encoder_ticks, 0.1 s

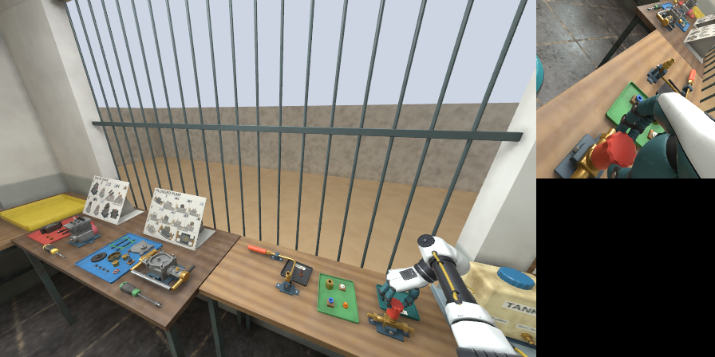R joints 44 40 53 67 -105 -91, 477 -474 124, 1 1 -100, 23 97 1, 34, tips 15 21 124, 24 70 125, 6 70 126, -10 43 56, -22 42 51. Torso joints 412. Base. Camera 88 -12 735, 93 -7 -35, -7 -100 0
2544,2507,2649,2812,848,1015,34,15,21,124,24,70,125,6,70,126,-10,43,56,-22,42,51,412,0,0,2048

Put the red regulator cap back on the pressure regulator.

2493,2528,2716,2852,893,1095,19,18,45,118,23,59,122,6,59,122,-11,42,56,-21,42,51,412,0,0,2048
